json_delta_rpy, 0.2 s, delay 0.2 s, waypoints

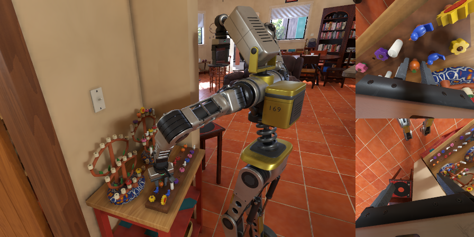R 327 -97 1329, 0 0 -100, 0 100 0, 110. L 295 432 800, 24 -9 -97, 33 94 0, 31. Base. Camera -334 864 1456, 68 -62 -38, -69 -72 -6

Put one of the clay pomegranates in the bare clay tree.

{"right": {"position": {"x": -0.2, "y": -0.3, "z": 0.3}}, "left": {"position": {"x": 0.4, "y": -0.2, "z": 0.3}, "rotation": {"roll": 0.0, "pitch": 0.0, "yaw": 0.1}, "grip": 0.20}}
